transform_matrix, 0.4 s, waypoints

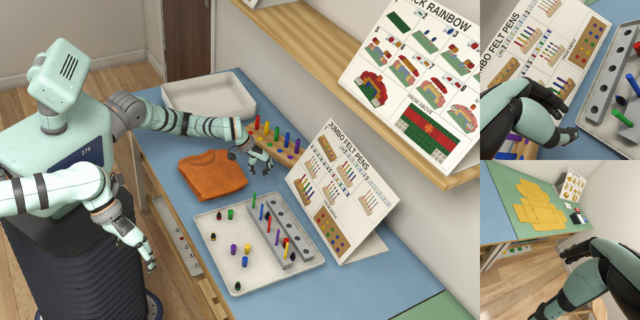R 478 -144 1187, 0 0 -100, 100 0 0, 81, tips 13 -10 103, 18 89 104, 3 90 105. L 413 473 936, 0 1 -100, -82 -57 -1, 23, tips 13 -22 105, 18 -57 106, 3 -57 105. Base. Camera 1005 -553 2064, -41 62 -67, 81 58 5
right matrix: 0.001 1.000 0.001 0.478 1.000 -0.001 0.001 -0.144 0.001 0.001 -1.000 1.187; gripper: 0.081; thumb: 0.013 -0.010 0.103; index: 0.018 0.089 0.104; middle: 0.003 0.090 0.105
left matrix: 0.573 -0.820 0.001 0.413 -0.820 -0.573 0.011 0.473 -0.008 -0.007 -1.000 0.936; gripper: 0.023; thumb: 0.013 -0.022 0.105; index: 0.018 -0.057 0.106; middle: 0.003 -0.057 0.105
base: 0.000 0.000 0.000

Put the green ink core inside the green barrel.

left matrix: 0.522 -0.853 0.001 0.432 -0.853 -0.522 0.001 0.426 0.000 -0.002 -1.000 0.912; index: 0.018 -0.058 0.106
